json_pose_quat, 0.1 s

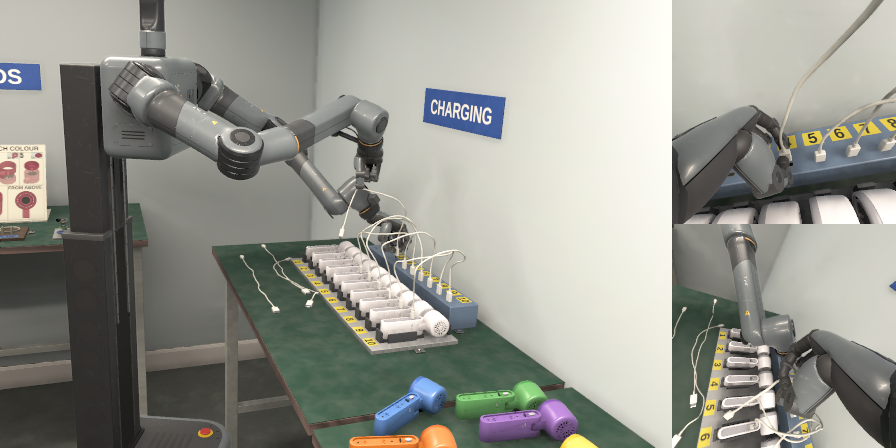R 598 2 298, -9 -2 -100, 17 99 -3, 0, tips 17 39 108, 24 50 109, 6 45 63, -14 43 56. L 716 116 92, 22 -35 -91, -81 -58 3, 0, tips 16 -34 108, 24 -53 109, 6 -45 63, -14 -42 56. Base. Camera 600 -1619 627, -4 97 -25, 100 5 5
{"right": {"position": [0.598, 0.002, 0.298], "rotation": [0.043, -0.085, -0.995, 0.013], "gripper": 0.000, "thumb": [0.017, 0.039, 0.108], "index": [0.024, 0.050, 0.109], "middle": [0.006, 0.045, 0.063], "ring": [-0.014, 0.043, 0.056]}, "left": {"position": [0.716, 0.116, 0.092], "rotation": [0.109, 0.870, -0.445, 0.181], "gripper": 0.000, "thumb": [0.016, -0.034, 0.108], "index": [0.024, -0.053, 0.109], "middle": [0.006, -0.045, 0.063], "ring": [-0.014, -0.042, 0.056]}, "base": [0.000, 0.000, 0.000]}

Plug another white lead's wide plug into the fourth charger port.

{"right": {"position": [0.598, 0.003, 0.297], "rotation": [0.042, -0.085, -0.995, 0.012], "thumb": [0.020, 0.056, 0.098], "index": [0.023, 0.034, 0.097], "ring": [-0.013, 0.042, 0.057]}, "left": {"position": [0.716, 0.116, 0.089], "rotation": [0.109, 0.871, -0.443, 0.182], "thumb": [0.020, -0.050, 0.100], "index": [0.023, -0.038, 0.099], "ring": [-0.013, -0.043, 0.056]}}
